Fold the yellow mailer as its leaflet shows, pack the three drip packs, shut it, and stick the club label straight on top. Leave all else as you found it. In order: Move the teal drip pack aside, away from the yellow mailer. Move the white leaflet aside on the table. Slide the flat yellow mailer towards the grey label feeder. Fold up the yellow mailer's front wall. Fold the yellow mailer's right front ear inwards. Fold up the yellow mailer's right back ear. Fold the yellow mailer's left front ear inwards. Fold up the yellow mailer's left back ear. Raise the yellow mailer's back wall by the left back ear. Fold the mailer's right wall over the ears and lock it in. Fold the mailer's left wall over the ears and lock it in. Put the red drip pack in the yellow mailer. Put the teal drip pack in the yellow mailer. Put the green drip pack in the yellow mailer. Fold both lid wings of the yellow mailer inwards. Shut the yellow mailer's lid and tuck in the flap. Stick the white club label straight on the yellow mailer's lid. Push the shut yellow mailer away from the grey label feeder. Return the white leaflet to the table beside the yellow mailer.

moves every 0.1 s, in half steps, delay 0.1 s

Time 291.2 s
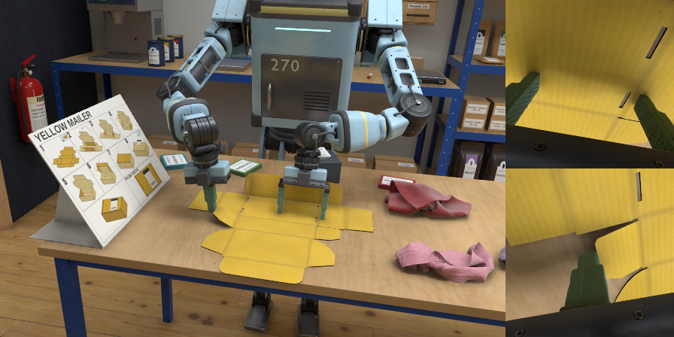C522 R483633508518598497597482482000e447575582 L542637511495596473598500479106e618574548

R541480492496498477500
R550488491498498487500
R548494490498500493500
R548496490498500495500
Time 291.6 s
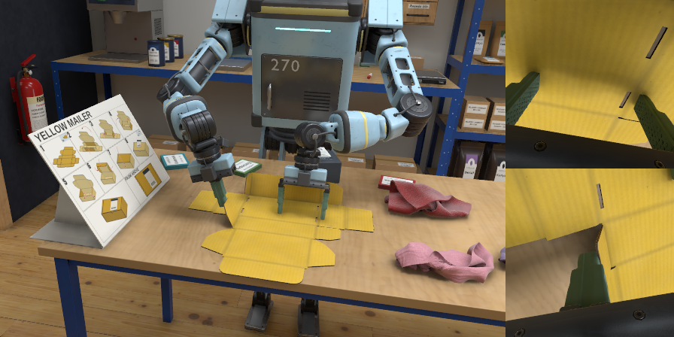C522 R493630506529596495594471483000e449576581 L542637511495596474598500479106e618574548

R550502491498500493500
R548514490500500489500
R544526490498500487500
R535534491497500484500
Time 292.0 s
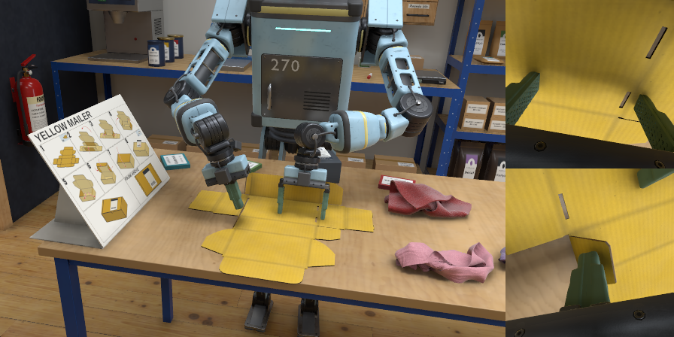C522 R503632504536593494592464483000e455578579 L542637511495596474598500479106e618574548

R526536493497500484500
R522534487498500489500
R515520482499500497500
R492482497503500516500
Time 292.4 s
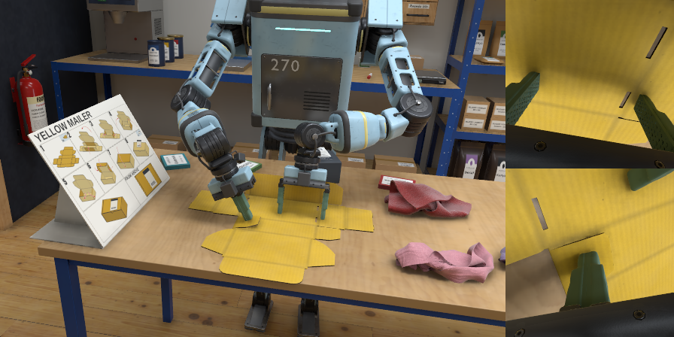C522 R508638502543590493589456484000e460580579 L542637511495596473598500479106e618574548

R471450515506500530500 L504514508503504499460
R458430517508500537500 L510478512504514499460
R460434515505494538500 L518440521504530499460
R473448528497466526500e468466495 L528422529501550498460e557454484
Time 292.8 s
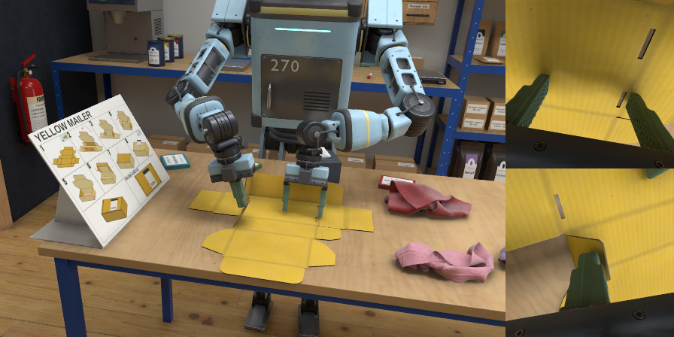C522 R501625505520598496597480484000e455574576 L544631513492597476595500469071e623572547

R485468548491434512540 L539440546499568496460e567454490
R504486553488418504540 L541454556498576493460e567458497
R525496549488414504540 L543456558496578492460
R544504544488414504540 L549470558495578492472
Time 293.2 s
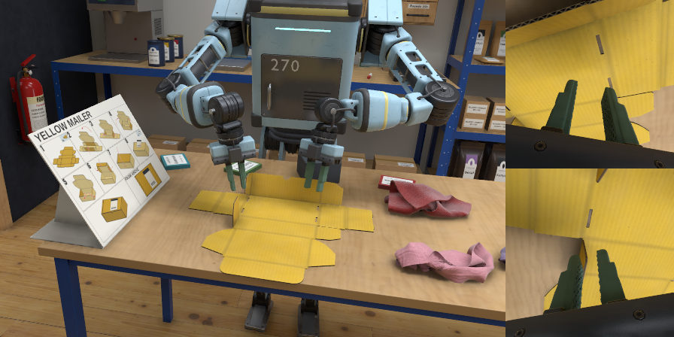C522 R501620515515599497591488540032e447571578 L552619524485597480565494424014e637562546

R553510541488416504528 L555490558492576493500
R554520539488416504500 L558500562490578492500
R550532537488418504500 L558504564488576491500
R541562532490422503500 L556518567488570491500e560480528
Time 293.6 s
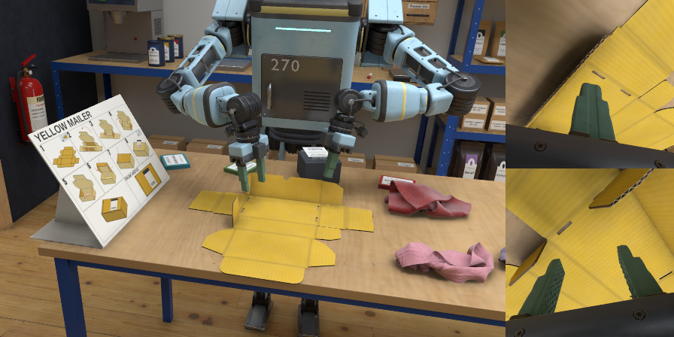C522 R511623522514599497557495582060e448572578 L563618536481596482520486403000e649558549

R533582525491428501500 L552530568488560491500
R519560513494456500500 L531522543493536495500
hold
hold
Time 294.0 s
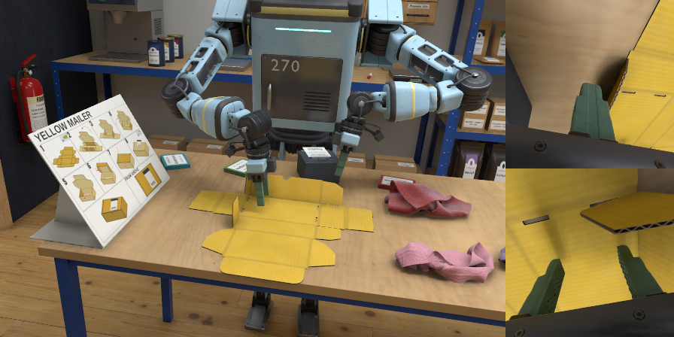C522 R517635527514599497518500598060e451576579 L572622547479596483484479404000e659556555

R497502501
L500502500
hold
hold
L500504500
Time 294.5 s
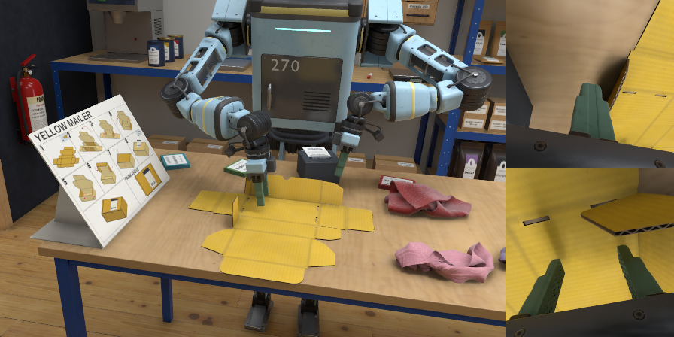C522 R517635527514599497518500598060e451576579 L572622547479596483484479403000e659556555

hold
hold
hold
R503514499 L500514494
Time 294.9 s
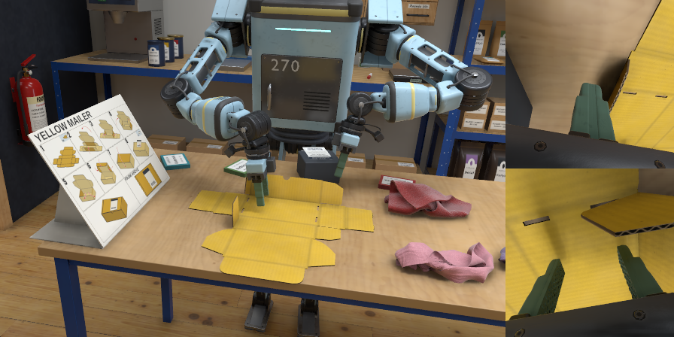C522 R517635527514599497518500598060e451576579 L572622547479596483484479403000e659556555

R505526498500502500500 L500530487
R505532498e511504498 L501536485500498500500
R503526497 L499532480
R500522500 L492528463495498496500
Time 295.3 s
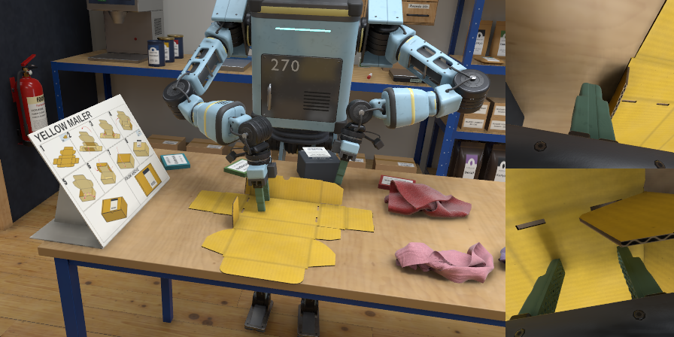C522 R517639527514599497519500598059e453576579 L572629543479596482485479403000e658558556

L486522444492498493515
R499520502502500501500 L481506448
L475492470498500499531
L461492490502502501500
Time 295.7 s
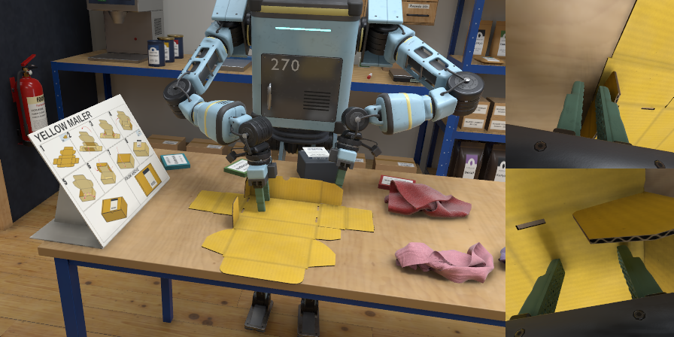C522 R517639527513599497519500598059e453576579 L568631535483596479486476404029e652559552

L449490499504502501530
L445494510
L447498512500500500517e451510478
L452502510498500499500
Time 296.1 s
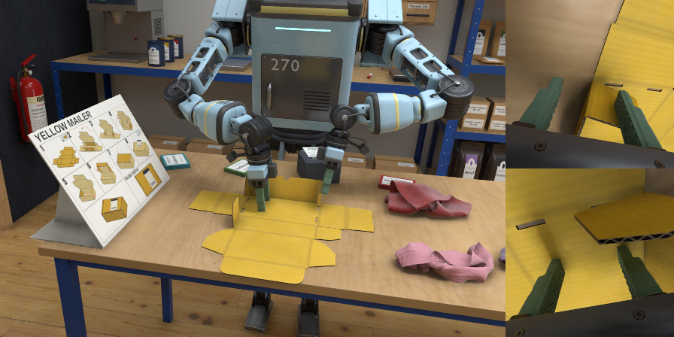C522 R517639527513599497519500598059e453576579 L558630536483596480485478404068e643562548

L456504503497500501474
L466506505495500502500
L477506504496500501460
L485506499497500501472
